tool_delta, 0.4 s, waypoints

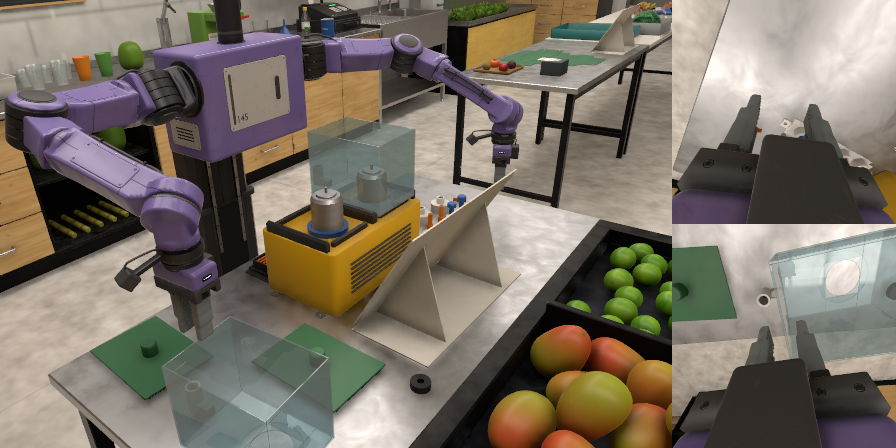R -248 526 703, 0 100 0, 83 0 -56, 30. L 453 628 1484, 1 100 1, -28 1 -96, 54. Base. Camera 718, -2 45 89, 100 4 0

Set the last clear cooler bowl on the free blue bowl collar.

R501499580499500500500 L500500500 B500500500
